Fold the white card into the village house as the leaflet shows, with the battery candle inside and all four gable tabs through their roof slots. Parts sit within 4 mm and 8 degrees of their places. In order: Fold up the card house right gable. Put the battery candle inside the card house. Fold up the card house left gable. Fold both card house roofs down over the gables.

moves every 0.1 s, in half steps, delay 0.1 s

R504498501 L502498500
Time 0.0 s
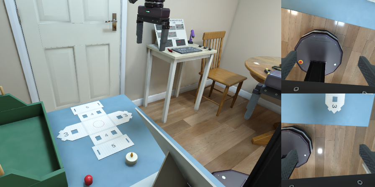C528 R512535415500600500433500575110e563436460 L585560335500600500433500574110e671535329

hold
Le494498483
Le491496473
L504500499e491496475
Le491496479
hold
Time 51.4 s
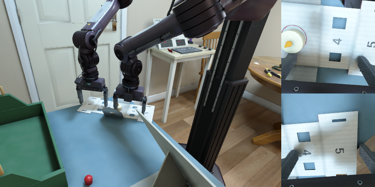C528 R454610425504600499401504516110e479495478 L496609411500600500599500484110e534501360

L504498499
L507498493e498494498
L514498488e498492490
L532498485
R502498502500498500500 L548498486500498502500
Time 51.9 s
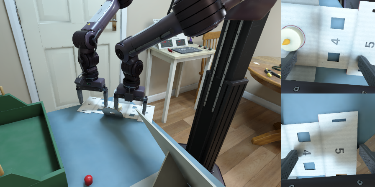C528 R453610425504600499401504516110e479495478 L497609410500600500599500483110e534500359

R502496512500488500500 L553498490501488504500
R502494526500478500500 L550498494501478504500
R502496538500472498500 L537498492501472504500
R501498544500470498500e493486517 L522500486501468506500
R500498540499468496500e494484511 L514504484499468506500
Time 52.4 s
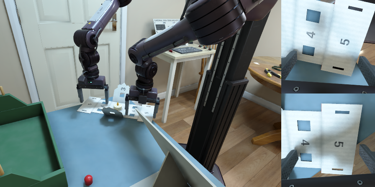C528 R454610430505600500400505502110e478493482 L509609407496600501600504498110e540502349

R501500532501466496500e496488503 L509506482499468504500
R500504524501466496500 L507510483499466504500
R498508516501470496500 L506510485499468506500
R501508508502482498500 L503508491499482504500
R505506503 L502506498
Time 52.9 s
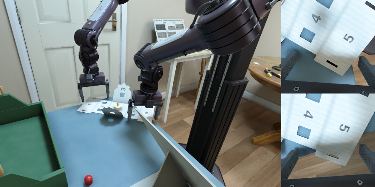C528 R453611439509600502405509471110e477491483 L511611403491600498595509529110e546505345

L500502500500500500500
hold
hold
hold
R506496497 L498494500
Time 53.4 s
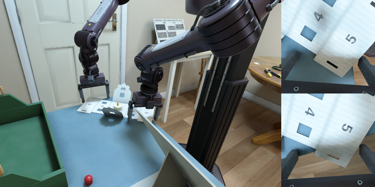C528 R453612439509600503406509469110e477491482 L511612403491600497594509531110e546506345

R510496496 L496492501
R510496498 L496494501
L498496500
R504496499500500502500 L498496500500498500500
R506492499
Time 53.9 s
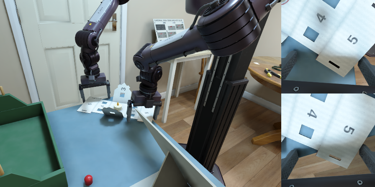C528 R454612439508600503405509469110e477491483 L510611403492600497595509531110e545506345

R506488499498498502500 L500494500502500498500
R506486499 L500488500
R506482499498494502500 L500482498502494498500
R506478501497488507500 L499480496503488493500
R505476505495482509500 L499476494505482491500
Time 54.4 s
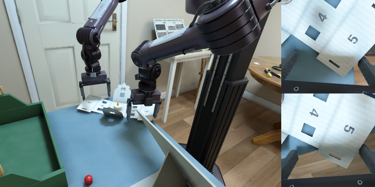C528 R454608439505600502406505466110e476489486 L510608403495600498594505534110e545505345

R507474507494478511500 L499474492506476489500
R509470507485472510500 L497472492515472492500
R511470504475468506500 L495470495525470494500
R515470504466466501500 L493470497534466499500
R518470501460462500500 L490472498540462500500
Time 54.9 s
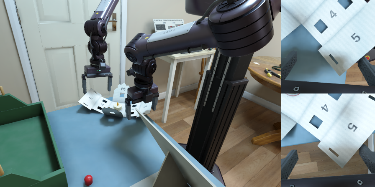C528 R455601441497599487417490446110e476482500 L509601401503599513583491554110e549504340

R520474501464462502500e517480558 L488474498536462498500e546498458
R520478499472464504500 L486476498530464495500
R520480497477466508500 L482480501525466494500
R520484497481470507500 L484484502519470493500
R514490498488480504500 L492490501511482494500
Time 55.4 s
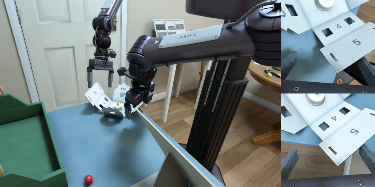C528 R459595440502592460439469427110e481477516 L504595401497591541561469573110e560504329

hold
hold
R514494498495488505500 L492496501506488497500
R526490496489478508500 L481492505511476494500
R530490495489478506500 L477490506511476494500
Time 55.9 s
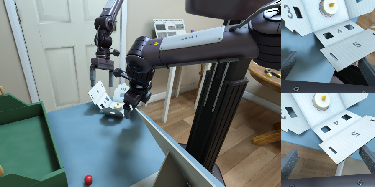C528 R462594440504589455449463422110e482476518 L502593401496589546551462578110e562505329

R534492495490482504500 L473492506510482496500
R533494493492488503500 L471494507506488499500
R531496493496494501500 L473496506504494501500
R527496494497502496500 L476496504505502503500
R524498496497508494500 L480498503503508506500
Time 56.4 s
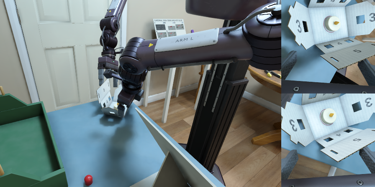C528 R470592438508586449459456420110e484476522 L494592403492585551540456580110e560506331

R522498497497512494500 L484498502501512508500
R519496495499514492487 L486496504501514508488
R513492492505512491500 L493492505495512509500
R506490489509510493475 L497490509491510509475
R504490485505510493500 L500490510495510507500
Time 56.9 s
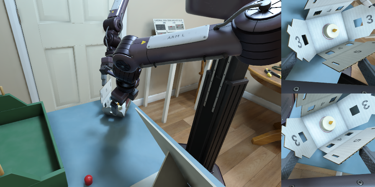C528 R474591437508586449448460425102e485477523 L490591405492585551552460575110e556505334

R504492487501510494480 L502492512499510506465
R502494490497510494500 L504494512503510506500
R502494490493510497494 L504494512507510505482
R502496490491510497500 L502496510509510505500
R502496490490510498496 L501498508510510502496
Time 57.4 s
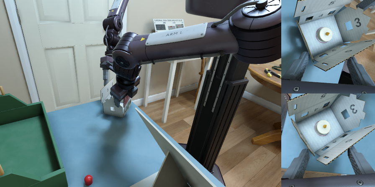C528 R474590434507584446439462431069e485477523 L490589408492584554562462569069e555505334

R503498493490508498500 L503498506510508502500
R503498495491506497500 L503498504509506503500
hold
hold
R502498498
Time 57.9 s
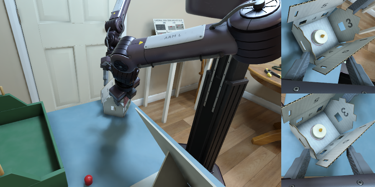C528 R474590433506580441434459437065e486479524 L490589409494580560566458563065e555505335

hold
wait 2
R503504495487502508500 L500500502505502495500
R505508495478502514500 L499502504511502492500
R510508500483500511500e505508503 L497502505509500493500
R510502498491496507500e497504494 L496502503503498495500
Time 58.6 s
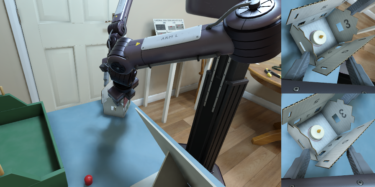C528 R474591432501575434436450442065e488481526 L489589410497578563565454560065e553505336

R509500495495494507500e499506496 L496500501502496498500
R512502496497496505500 L496500501504496497500
R512502498499498504500 L494502501503496495500
R512502498499496504500 L494502503503496495500
R512502498499496504500 L494502503503496495500
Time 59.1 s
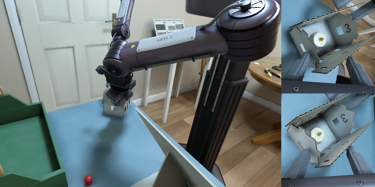C528 R476591431499572430441444443065e488482526 L487590410499576565561449560066e551506339

R510502498499496504500 L496502503503496495500
hold
hold
hold
R506500497500498502500 L502500498500496498500
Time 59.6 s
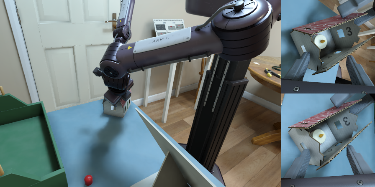C528 R478592431499571429444441442065e488482526 L486591411499574567558446561065e550506341

R508500499503496506500 L498500500499494492500
R508502499505494507500 L496502501497492492500
R506500499505494507500 L496500501495492495500
R508500499507494505500 L498502498493492497500
R508502499509492503500 L498500498493492497500
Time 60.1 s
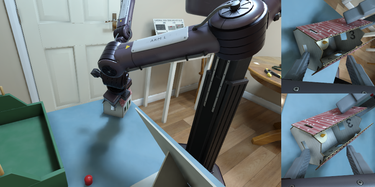C528 R479592431498573432449441438065e488482526 L485591411500576565551445565065e549506342

R508502499507492503500 L498502498493492497500
R508504499505492505500 L498502500495492497500
R508504499505492505500 L498504500495492495500
R508504499505492505500 L498504500495492495500
R508504499505492503500 L498504500495492497500
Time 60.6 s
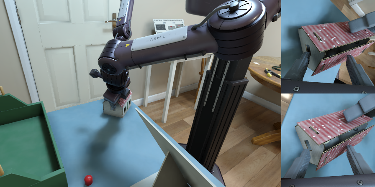C528 R480593431500577436456442431065e487482524 L484592411498580560544446572066e549507343

R508504501507494503500 L498504500496492499500
R506504499504496501500 L498504500496494499500
R508506499502496502500 L498504500
L498504500498498498500
hold
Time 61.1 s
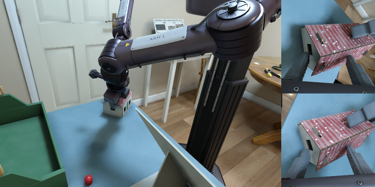C528 R480594431500578438460443428065e486481523 L483593411498581558540447575066e548507344

hold
R505498505502498500507 L501496494498498502507
R500488512502498500516 L506488487498498502516
R490466524 L514466476e515484465
R481442533500498500523 L525442468500498500523e523476452
